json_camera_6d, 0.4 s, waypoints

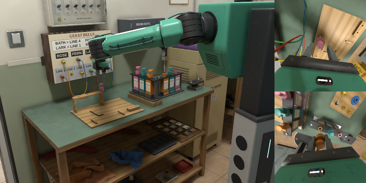R 185 -228 1642, 2 95 32, 34 -31 89, 31. L -228 -72 1531, 0 95 31, 69 22 -68, 50. Base. Camera 594, -2 -95 -32
{"right": {"position": [0.185, -0.228, 1.642], "rotation": [-0.940, -0.093, 0.330, 0.342, -0.312, 0.886], "gripper": 0.031}, "left": {"position": [-0.228, -0.072, 1.531], "rotation": [0.720, -0.214, 0.660, 0.694, 0.222, -0.685], "gripper": 0.050}, "base": [0.000, 0.000, 0.000]}

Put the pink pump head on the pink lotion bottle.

{"right": {"position": [0.186, -0.179, 1.659], "rotation": [-0.940, -0.097, 0.328, 0.342, -0.305, 0.889], "gripper": 0.021}, "left": {"position": [-0.230, -0.030, 1.543], "rotation": [0.763, -0.198, 0.616, 0.647, 0.248, -0.721], "gripper": 0.050}, "base": [0.000, 0.000, 0.000]}
